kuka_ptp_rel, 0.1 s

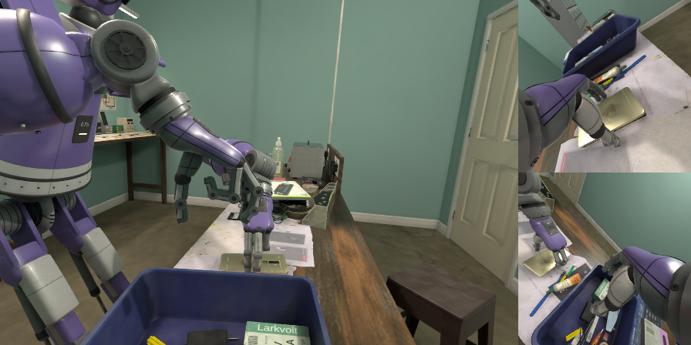R joints 47 62 -23 118 58 -68 17, 481 -265 191, 0 0 -100, 94 34 0, 72, tips 15 3 125, 24 91 126, 7 90 125, -10 40 66. L joints 62 10 -52 70 60 -59 -41, 504 -69 19, 0 -4 -100, -23 97 -4, 84, tips 15 4 124, 24 -95 126, 7 -95 125, -10 -44 56. Torso joints 454. Base. Camera 598 -627 329, -15 97 -20, 99 16 5

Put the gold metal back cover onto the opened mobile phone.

R: GRIP(72.0)
L: PTP_REL {A1 0.49, A2 0.38, A3 0.20, A4 1.52, A5 -0.11, A6 -1.16, A7 1.27}
L: SET_thumb({thumb_x -0.1, thumb_y -1.6, thumb_z -0.4})
L: SET_ring({ring_x 0.0, ring_y 1.0, ring_z 3.0})
